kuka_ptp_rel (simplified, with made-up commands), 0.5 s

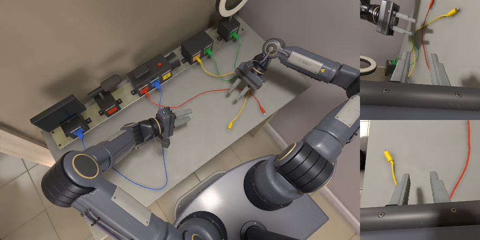R joints 80 70 80 99 130 -75 -83, 403 -290 85, -5 65 -76, 100 7 0, 31. L joints 4 56 11 103 62 49 -41, 425 -69 131, -12 -94 -33, -25 35 -90, 29. Torso joints 518. Base. Camera 155 119 954, 31 -17 -94, -57 -82 -4

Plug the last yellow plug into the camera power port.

R: PTP_REL {A1 -4.40, A2 1.10, A3 -1.92, A4 6.38, A5 -1.26, A6 -6.08, A7 -7.50}
